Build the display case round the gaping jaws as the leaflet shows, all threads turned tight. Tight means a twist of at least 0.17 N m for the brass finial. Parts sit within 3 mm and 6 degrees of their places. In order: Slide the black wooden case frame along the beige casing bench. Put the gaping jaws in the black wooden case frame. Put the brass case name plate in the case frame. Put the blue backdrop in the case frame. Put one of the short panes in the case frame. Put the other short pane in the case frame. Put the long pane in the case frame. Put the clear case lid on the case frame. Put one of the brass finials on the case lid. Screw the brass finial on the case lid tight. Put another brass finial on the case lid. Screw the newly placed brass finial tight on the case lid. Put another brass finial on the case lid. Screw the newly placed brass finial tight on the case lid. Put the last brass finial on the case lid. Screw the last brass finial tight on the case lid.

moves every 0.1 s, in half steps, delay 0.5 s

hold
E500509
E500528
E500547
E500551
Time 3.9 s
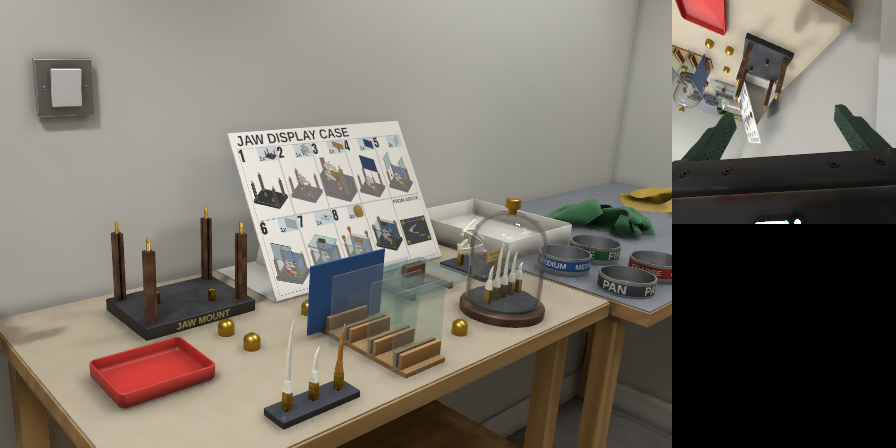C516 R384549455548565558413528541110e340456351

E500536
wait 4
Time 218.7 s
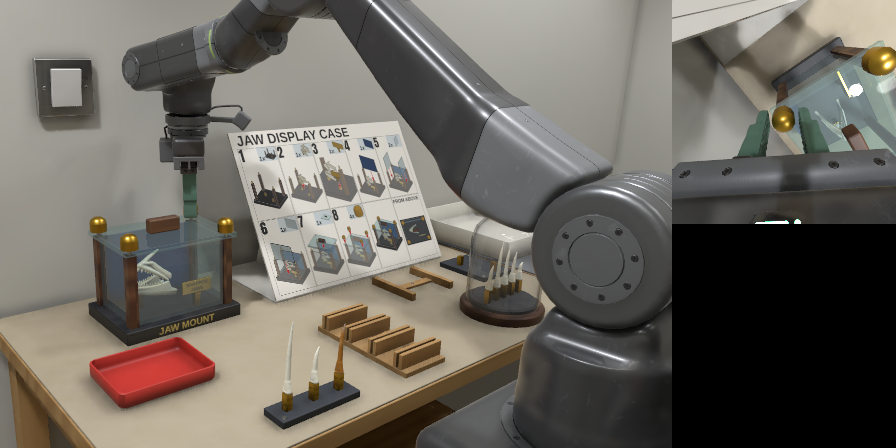C516 R443574518501600500534500406032e495484448

R502500498500394502500
R502498498500392502500
R502496498500392500500
R502498498498394498500
R502498498498394500500
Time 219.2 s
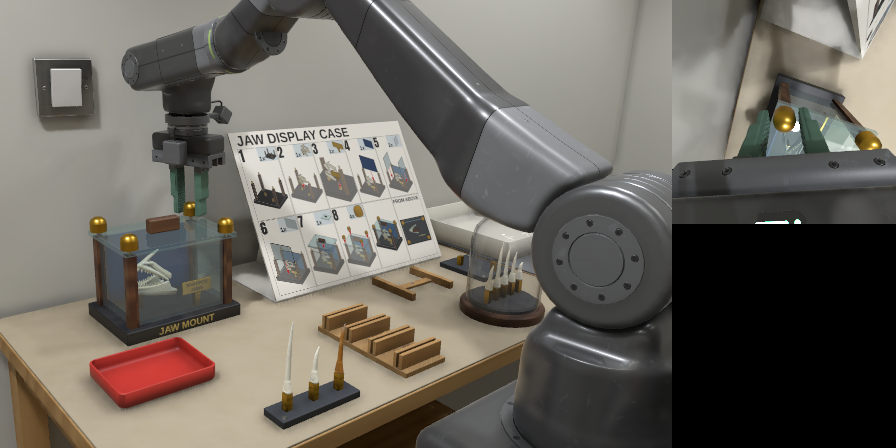C516 R443575518501600500597499478032e495484449

R500500500500392500500
R502498498500392500500
R502498498500394500500
R502498500500394500500
R500498498500400500486
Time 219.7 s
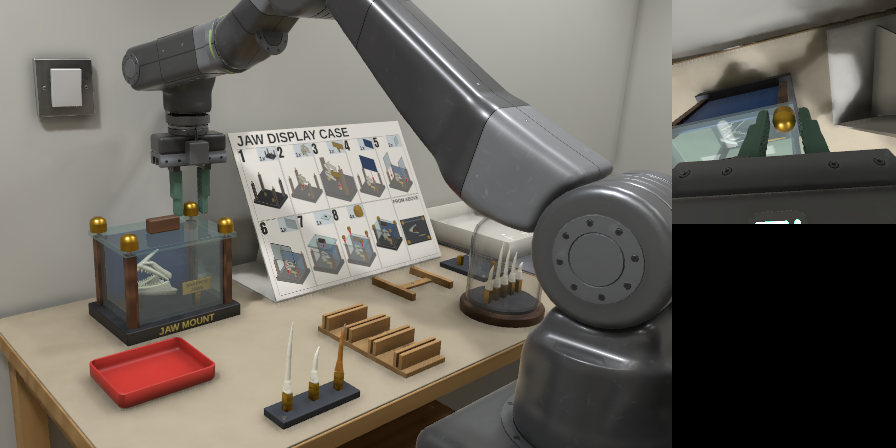C516 R443574518501600499570500571032e495484449

R500498498500438500500
hold
R502498498500498500500
hold
R502498498500500500492
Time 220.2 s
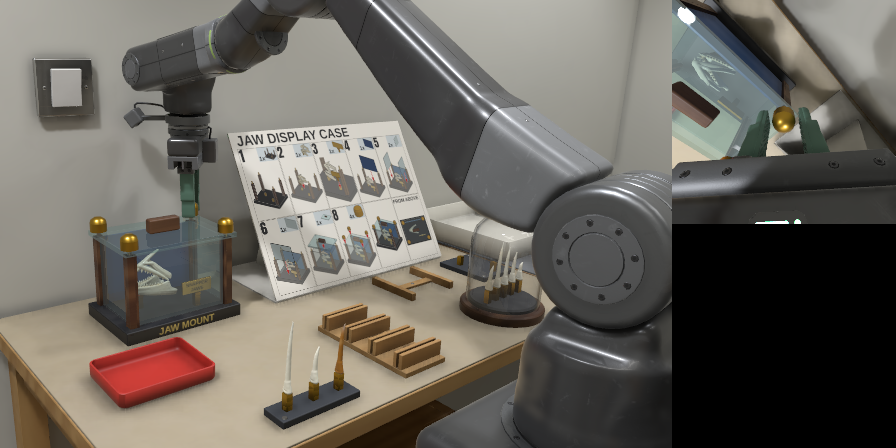C516 R443574518501600500478500598032e495484448

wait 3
R502498498500546500500
R502498498500590500500
R502498498500604500500
R502498498500606500500
R502498498502608500500
R502498498502608500500
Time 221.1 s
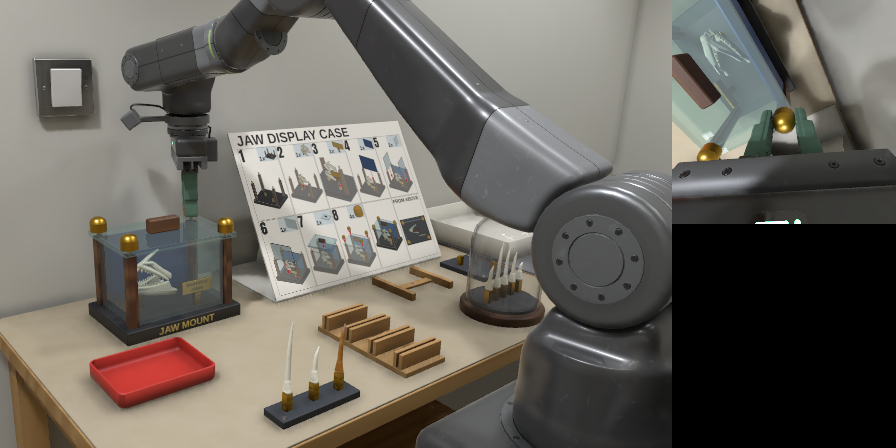C516 R443574518501600500483500598024e495484448

R502498498500606500500
R503498496500606500500
R503498496502608500500
R503498496500608500500
R501498496500606500500
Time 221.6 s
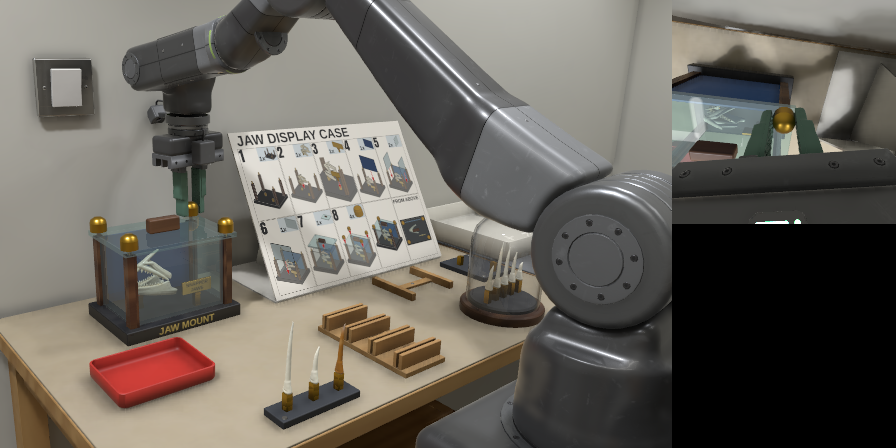C516 R443574518500600500574500567024e495484448

R501498496500606500500
R501498496500608500500
R500498498500608500500
R500498498500606500500
R500498498500598500510
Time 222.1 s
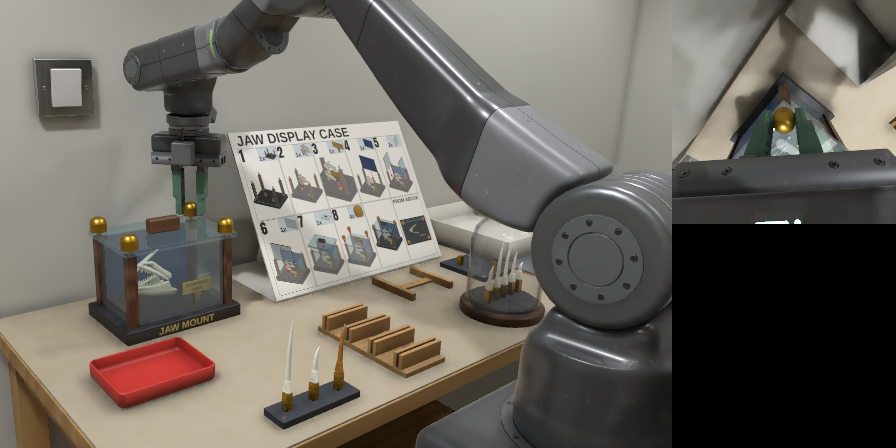C516 R443574518500600500596500472024e496484448

R500498498500562500508
R500498498500522500500
hold
R500500498500492500500
R500498498500454500500
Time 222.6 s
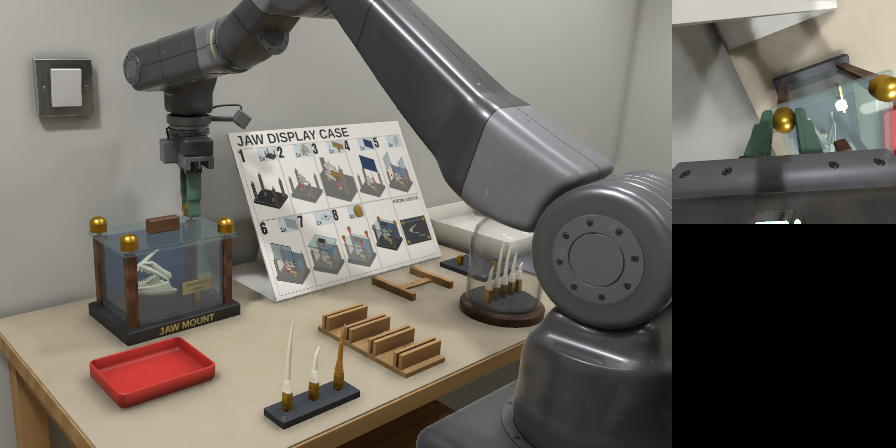C516 R443574518500600500530500404024e496484449

R502498498500414500500
R502498498500396500500
R502498498500394500500
R502498498500394500500
R502498500498392500500
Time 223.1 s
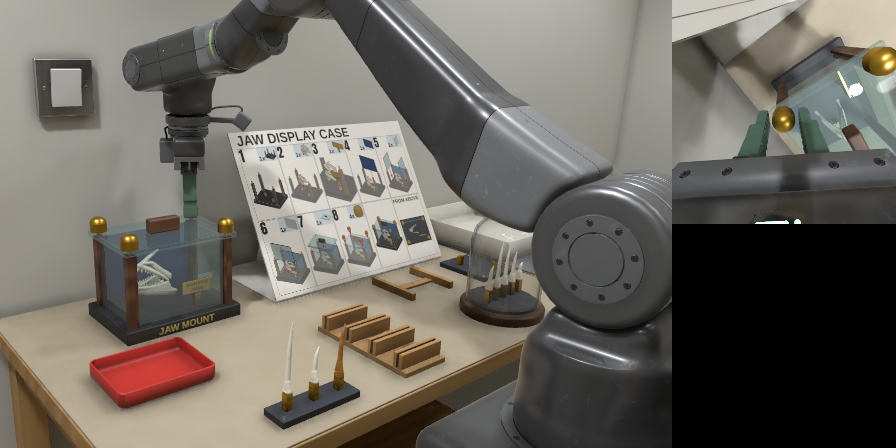C516 R443575518500600500534499406032e495484448

R502498500498392500500
R502500498500394500500
R500498498500394500500
R500498498500392500500
R502498498498392500500
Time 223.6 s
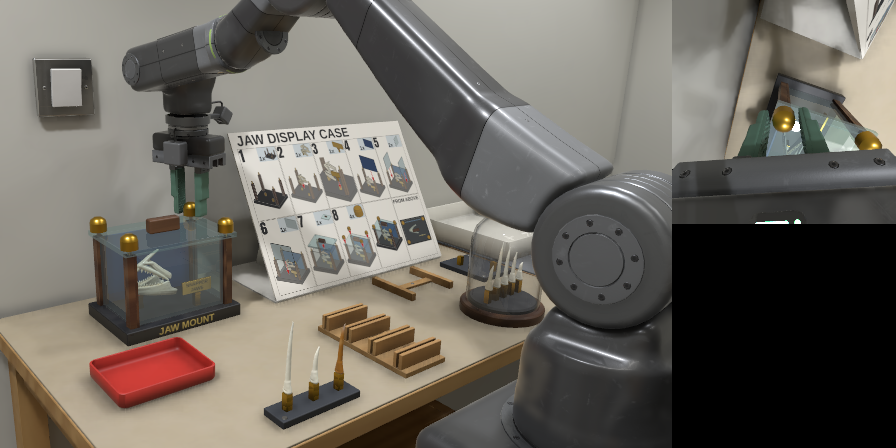C516 R443574518501600500598499478032e495484448

R502498498498392500500
R502498500500394500500
R502498500500394500500
R502498498500392500500
R500498498500400500486
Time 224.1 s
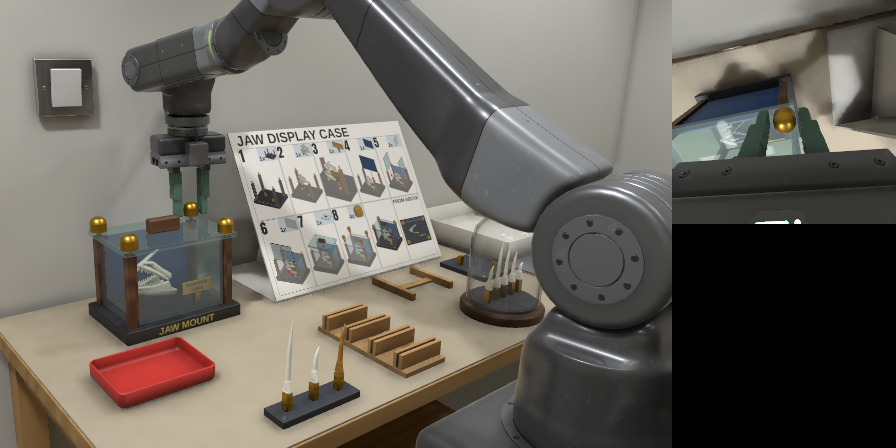C516 R443574518501600500570500572032e495484448

R500498498500438500500
hold
hold
hold
hold
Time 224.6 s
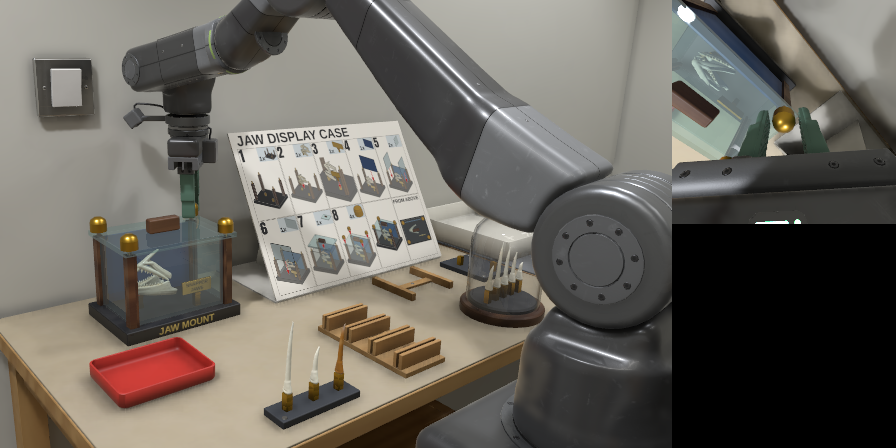C516 R443574518501600500477500597032e495484448

R502498498500500500492
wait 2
R502498498500546500500
R502498498500590500500
R502498498500604500500
R502498498500606500500
R502498498502608500500
R502498498502608500500
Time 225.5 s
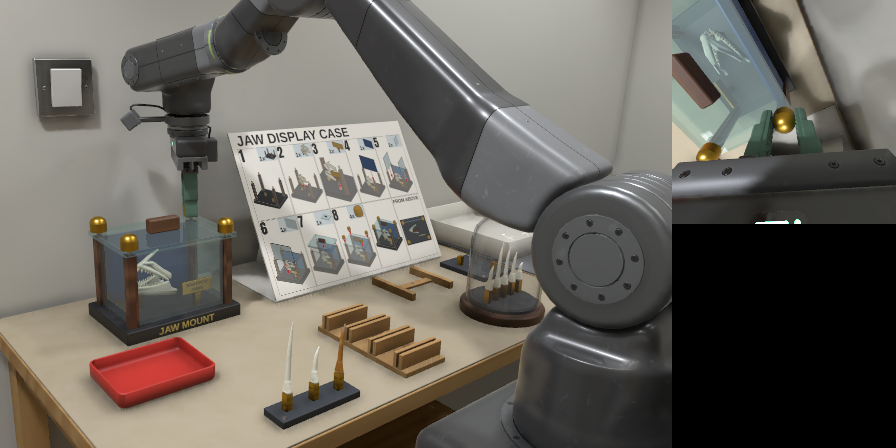C516 R443574518501600500473500596023e495484448

R502498498502608500500
R503498496500608500500
R503498496500606500500
R503498496500606500500
R501498496500608500500
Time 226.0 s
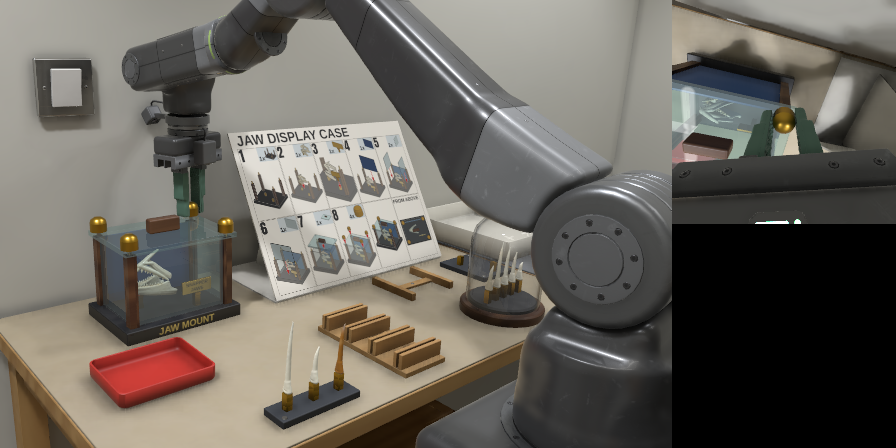C516 R443575518501600500566500575023e495484449

R501498496500608500500
R501498496502608500500
R500498498502608500500
R500498498500606500500
R500498498500598500510
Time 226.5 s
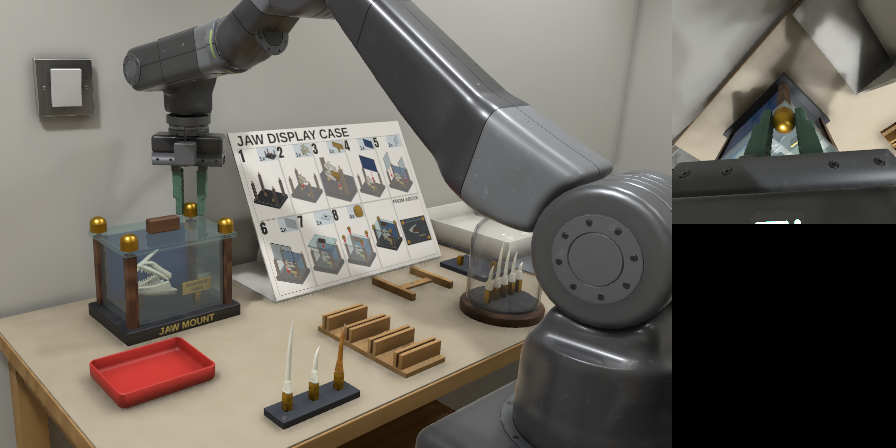C516 R443575518500600500599500483023e496484449

R500498498500562500509
R498498498500522500500
hold
hold
hold
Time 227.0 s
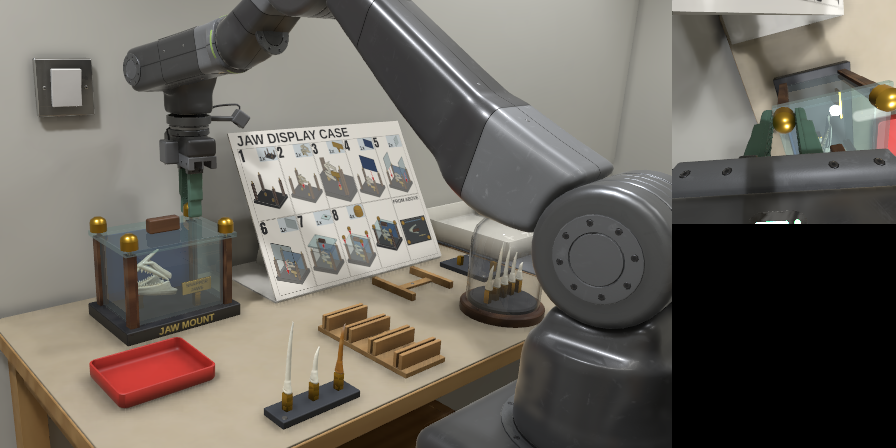C516 R443575518500600500538500407023e495484449

R502498498500492500500
R502498498500454500500
R502498498500414500500
R502498498500398502500
R502498498500394500500
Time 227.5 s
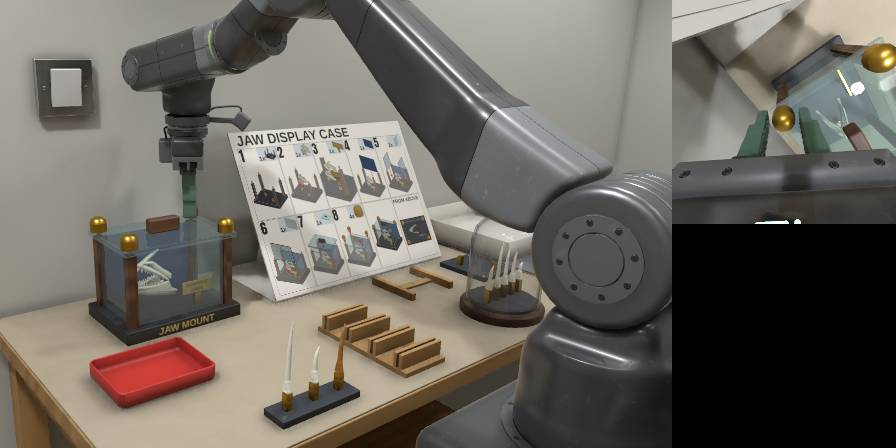C516 R442575518501600500520500402032e495484448

R502500500500392500500
R502500498498392500500
R502498498498394500500
R502498498500394500500
R502498498500392500500
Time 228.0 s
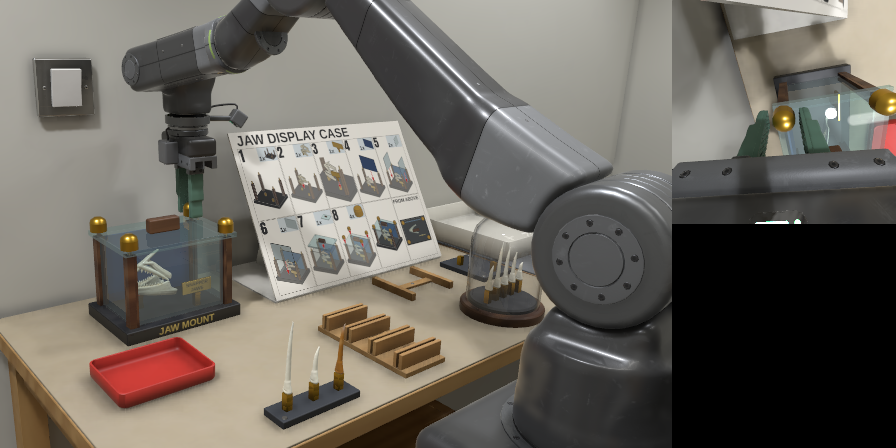C516 R443575518500600500574500433032e495484448

R500498498500392500500
R500498500500392500500
R502498498498392500500
R502498498498394500500
R502498500500394500500
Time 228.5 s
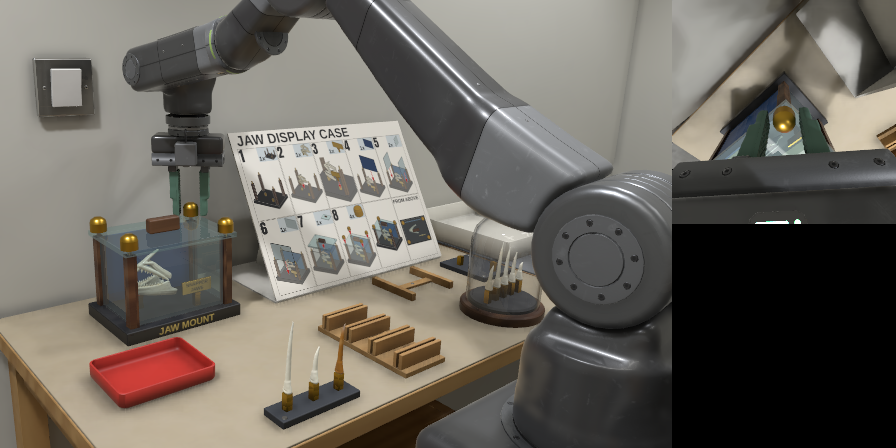C516 R443575518500600500596500528032e495484448

R502498500500392500500
R502498498500400500486
R500498498500438500500
R500498498
hold
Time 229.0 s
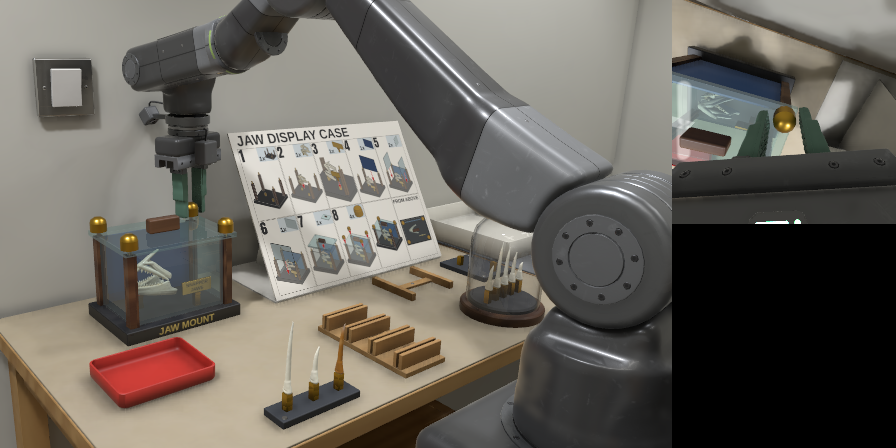C516 R443575518501600499526500597032e495484449

hold
hold
R502500498500500500491
hold
hold
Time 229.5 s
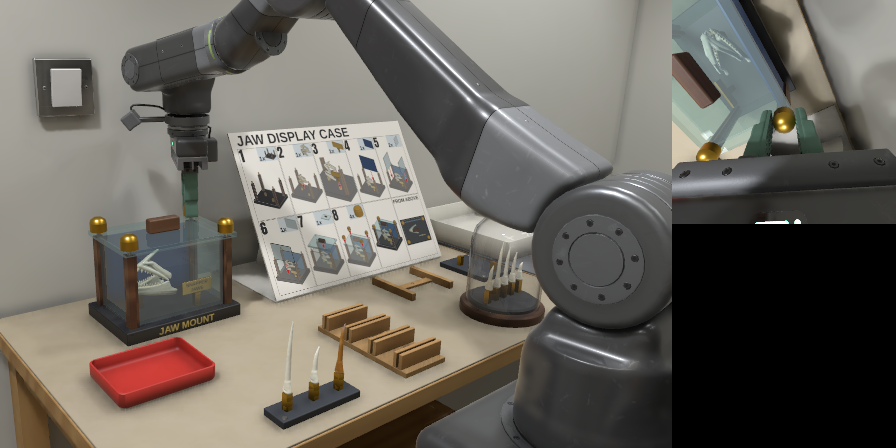C516 R443575518501600500468500595024e495484448

R502500498500546500500
R502500498500590500500
R502500498502606500500
R502500498502606500500
R502500498502606500500
R502500498500608500500
R502500498500608500500
R502500498502608500500
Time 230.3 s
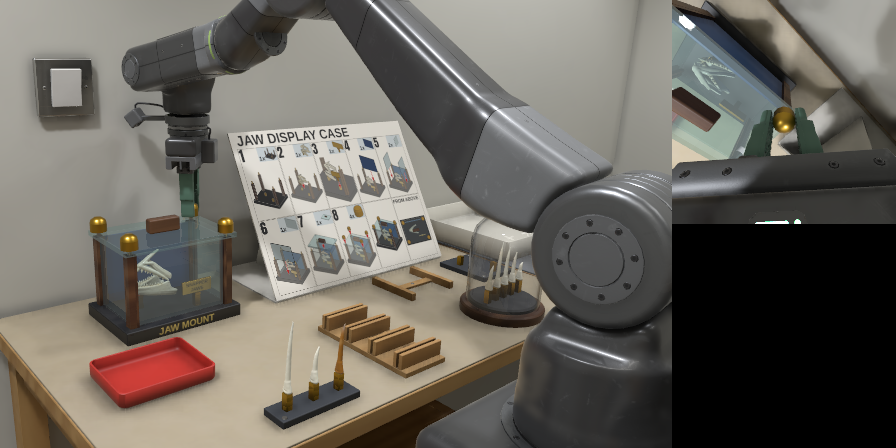C516 R443575518501600500511500599024e495484449

R503500496502608500500
R501500496500606500500
R501500496500606500500
R501500496500608500500
R500500498500608500500
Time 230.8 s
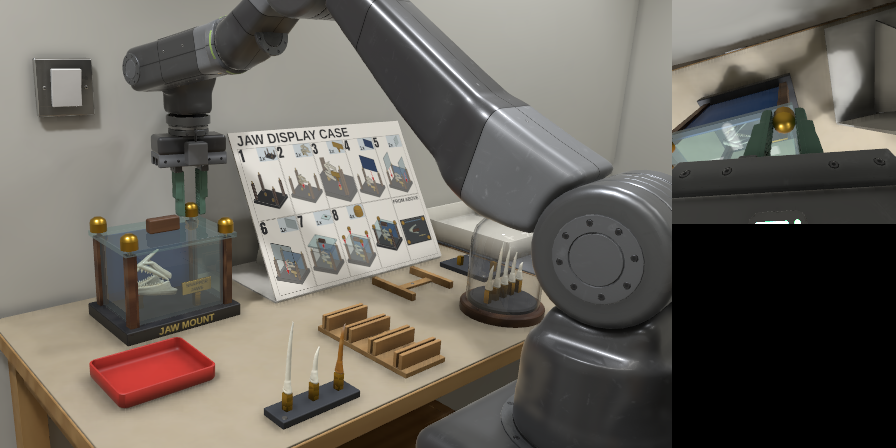C516 R443575518500600500591500542024e495484449

R500500498500608500500
R500500498500608500500
R500500498500600500510
R500500498500562500508
hold
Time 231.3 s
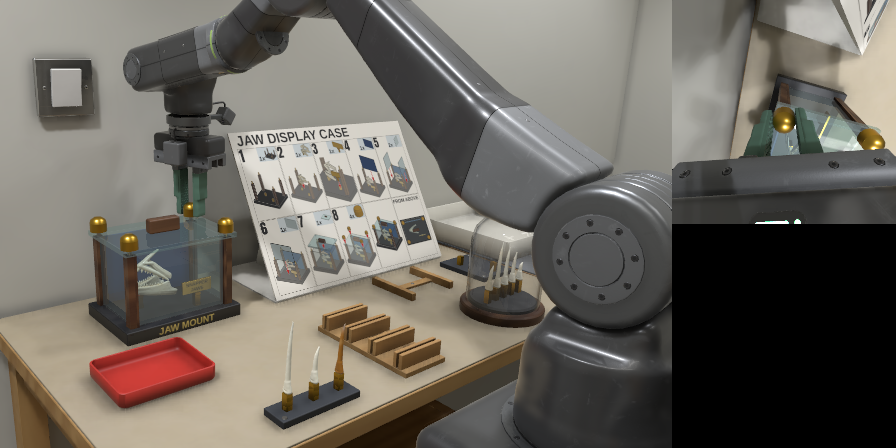C516 R443575518500600500577500437024e495484449

hold
hold
hold
R502496498502492500500
R502496498500456500500
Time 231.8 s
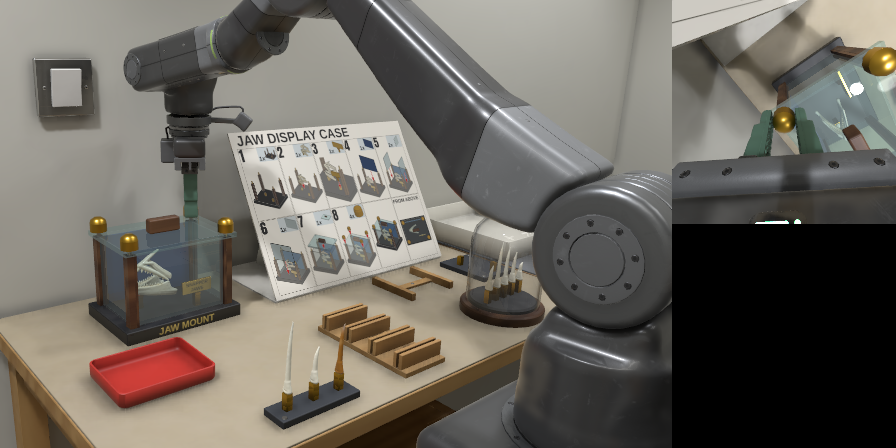C516 R443575518500600500520500402030e495484449

R500498498500416500500
R502500500500396500500
R502498498500392500500
R502498498498392500500
R500498498498392500500
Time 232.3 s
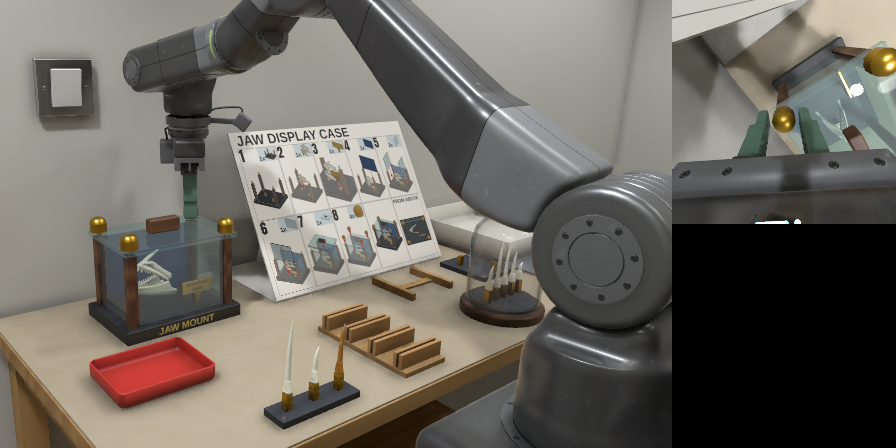C516 R443575518500600500527500404032e495484448

R502498498500394500500
R502498498500394500500
R502498498500392500500
R500500500500392500500
R500498500500392500500
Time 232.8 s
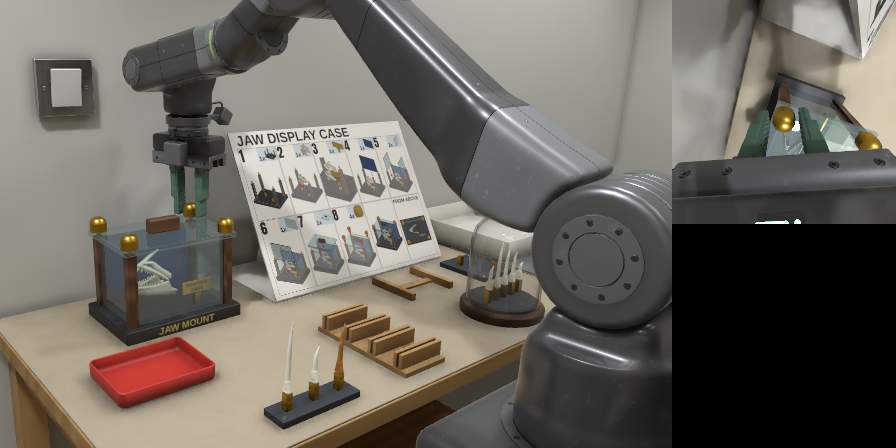C516 R443575518501600499598499479032e495484449

R502498498498394500500
R502498498498394500500
R502498498500392500500
R502498498500392500500
R502498498500400500486
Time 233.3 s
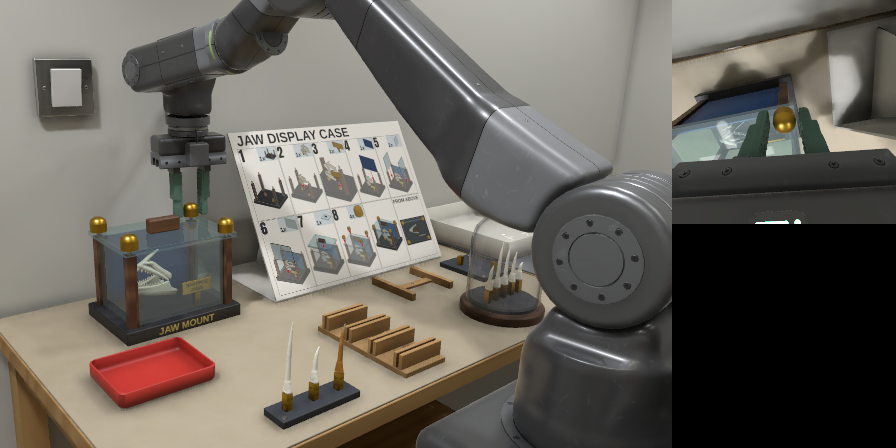C516 R443575518501600500576500565032e495484448

R502498500500438500500
hold
hold
R500500498
hold
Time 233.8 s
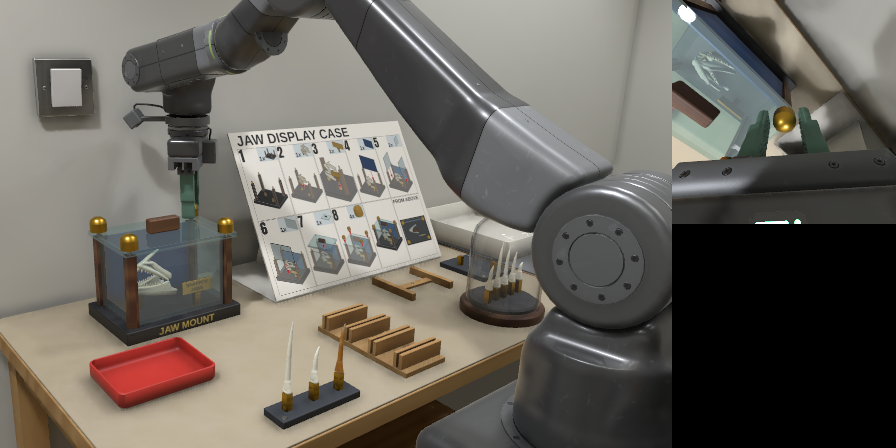C516 R443575518501600500477500597032e495484448

hold
R500500498500500500490
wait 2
R500500498500544500500
R500500498500590500500
R500500498502606500500
R500500498502608500500
R500500498502608500500
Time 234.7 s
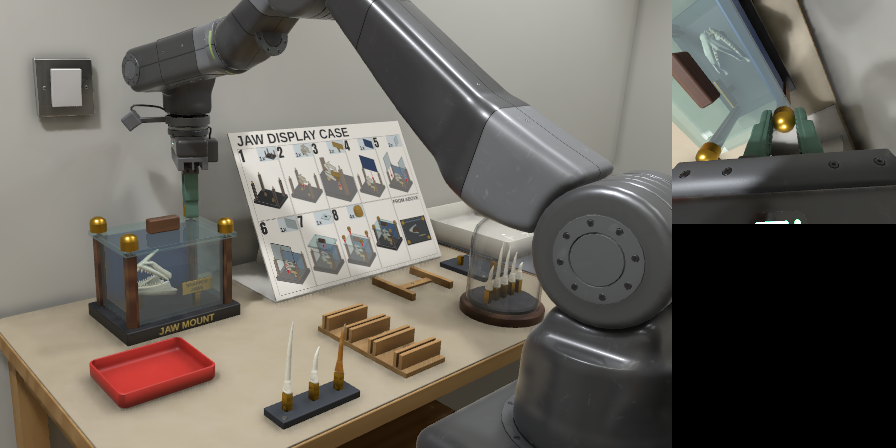C516 R443575518501600500468500595024e495484448

R500500498502608500500
R500500498502608500500
R500500498502606500500
R500500498502606500500
R500500498502608500500
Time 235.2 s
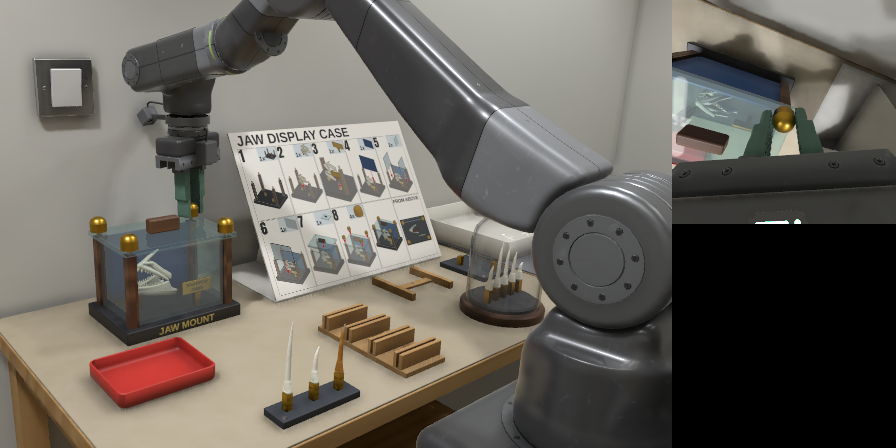C516 R443575518501600500558500581024e495484449

R500500498500608500500
R500500498500608500500
R500500498502608500500
R500500498502606500500
R500500498502606500500
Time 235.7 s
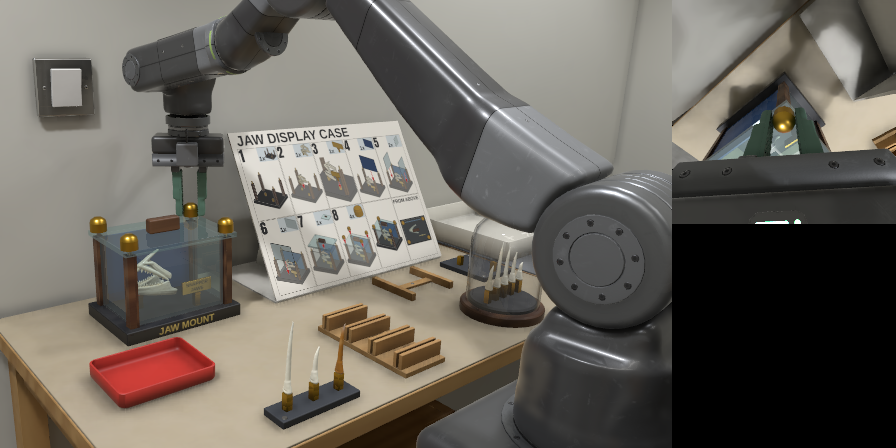C516 R443575518501600500600499503024e495484449

R500500498502600500510
R500498498500562500508
R500498498500522502500
hold
hold
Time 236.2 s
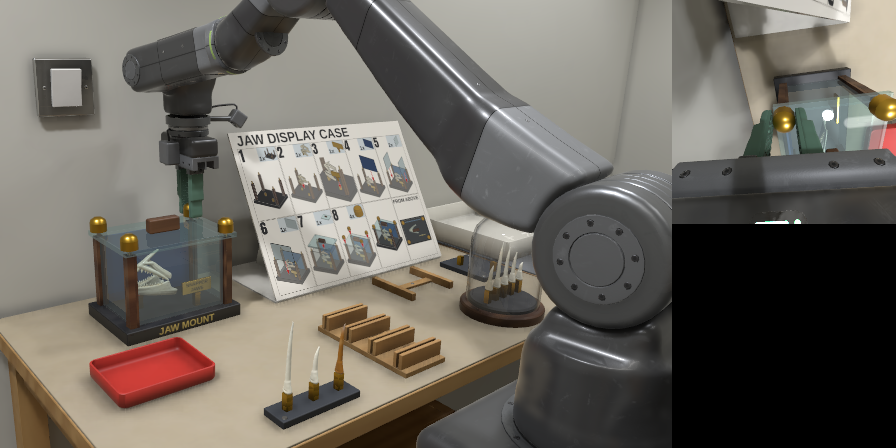C516 R443575518501600500546500411024e495484449

hold
R502498498500492500500
R502498498500458500500
R502498498500422500500
R502498500500406500500
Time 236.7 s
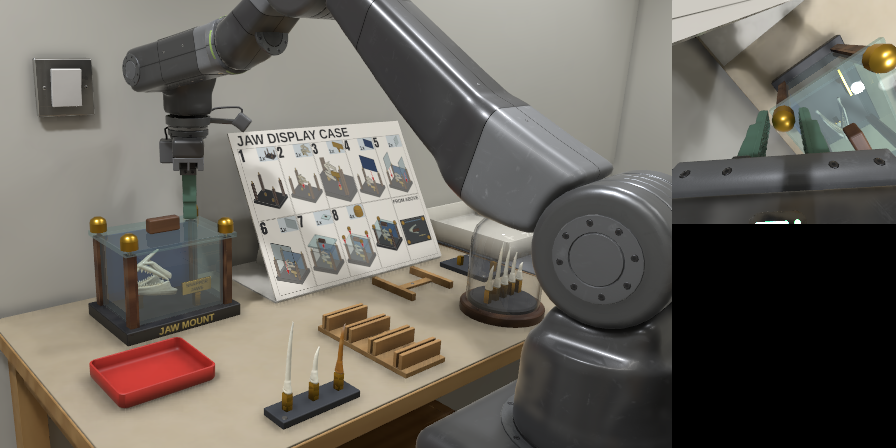C516 R442575518500600500520500402032e495484448

R502500500500402500500
R502500498500402500500
R502498498500402500500
R502496498500402500500
R502498498498402500500
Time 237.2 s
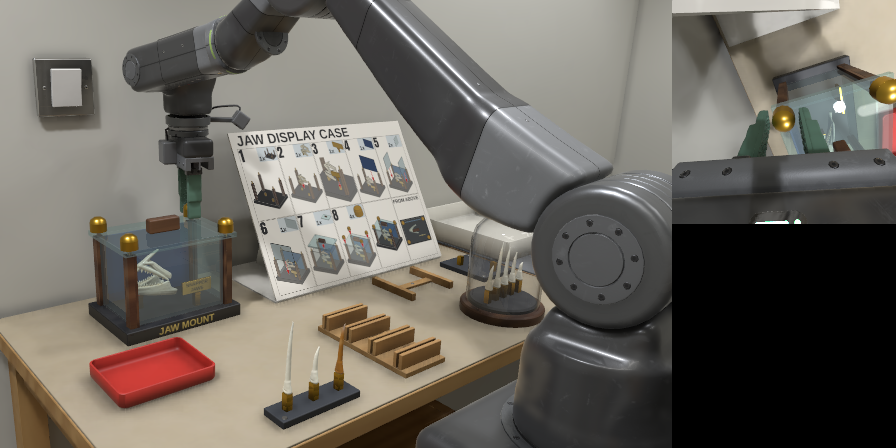C516 R443575518500600500564500423032e495484448

R502498498498402500500
R500500500500402500500
R500498498500402500500
R502498498500402500500
R502498498500402500500
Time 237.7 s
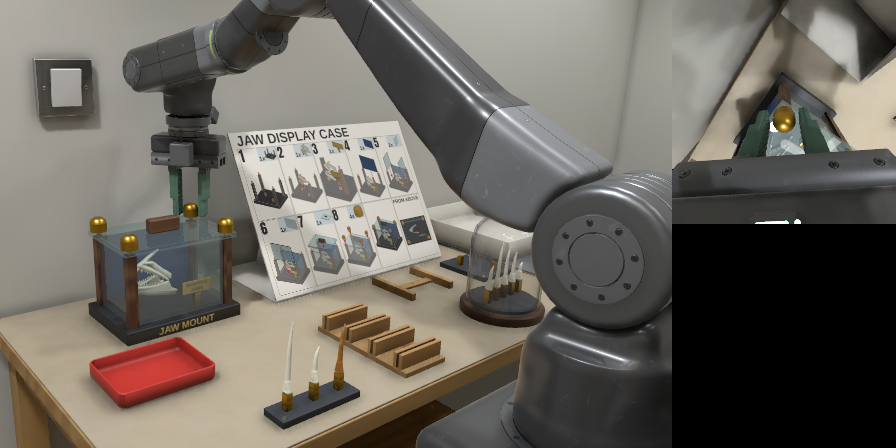C516 R443575518500600500600500506032e495484449

R502498498500402500500
R500498498500402500500
R502498500500402500500
R502498500498402500500
R502498498498408500468
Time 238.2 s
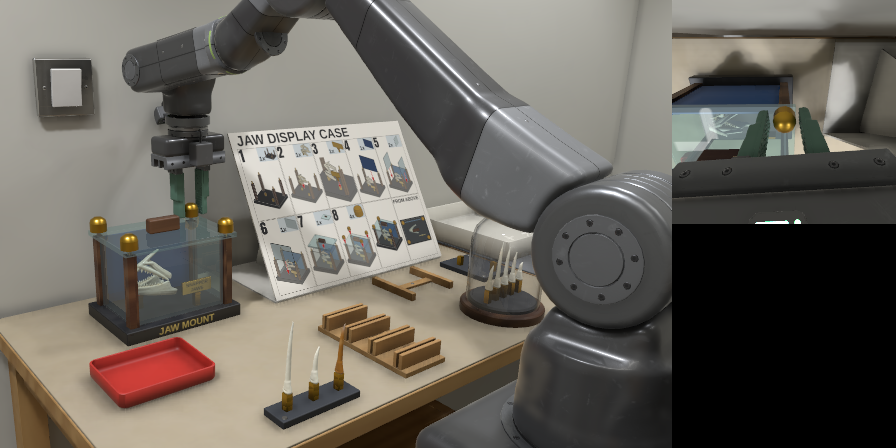C516 R443575518501600500555500584032e495484448

R500500498500444500500
hold
R502498498500498500500
hold
hold
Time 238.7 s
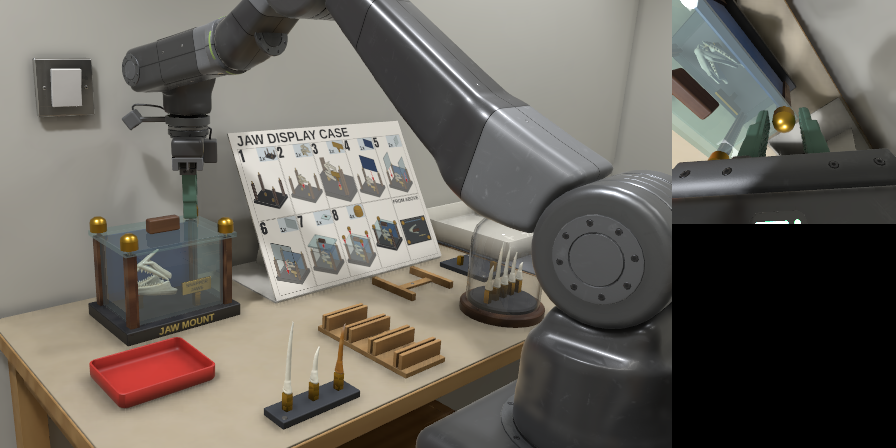C516 R443575518501600499467501594032e495484449

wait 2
R502498498500546500500
R502498498502592500500
R502498498502606500500
R502498498502606500500
R502498498500608500500
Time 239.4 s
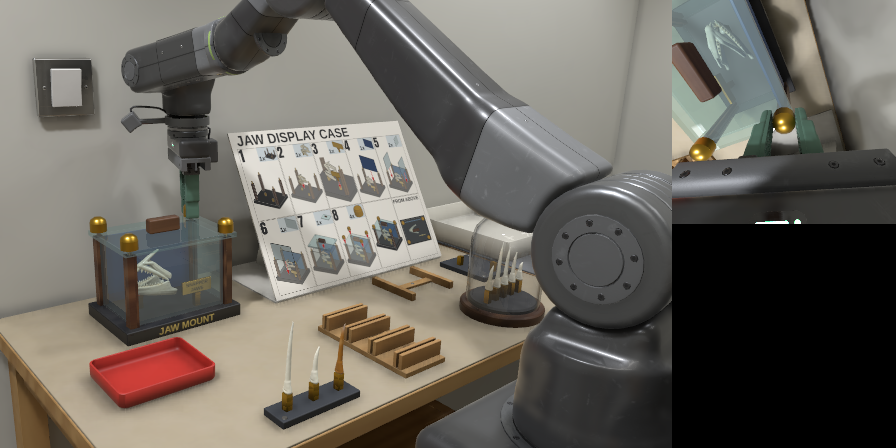C516 R443575518501600500459501591024e495484448

R502498498500610500500
R502498498502608500500
R503498496502608500500
R503498496500608500500
R503498496500608500500
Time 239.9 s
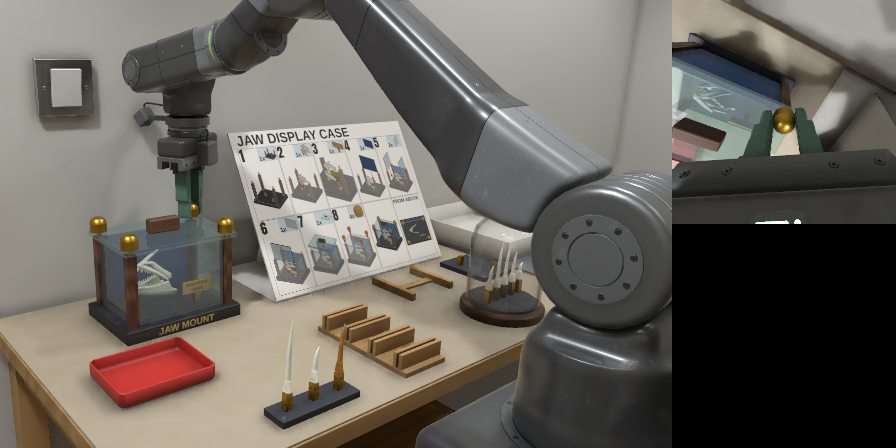C516 R443575518501600500551500586024e495484449

R503498496500610500500
R501498496500610500500
R501498496500608500500
R501498496500608500500
R500498498500610500500
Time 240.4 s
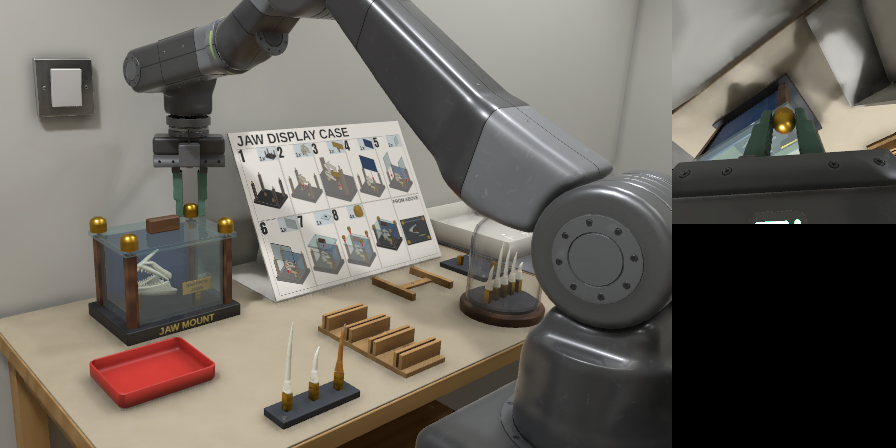C516 R443575518500600500599500511024e495484449

R502498500500602498510
R502498498500564500500
R502498498502524500500
hold
hold
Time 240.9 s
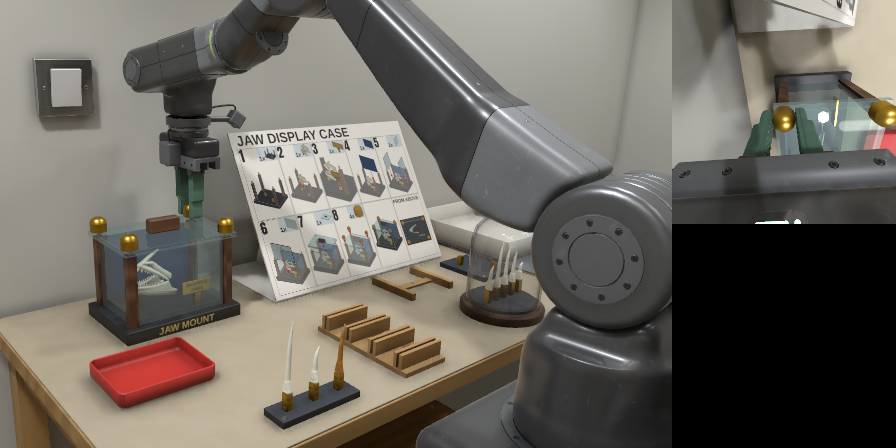C516 R443575518500600500552500415024e495484449

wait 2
R502482498
R503464496
R510448489503500505500
R520440479507500507506
R534434465512500512500
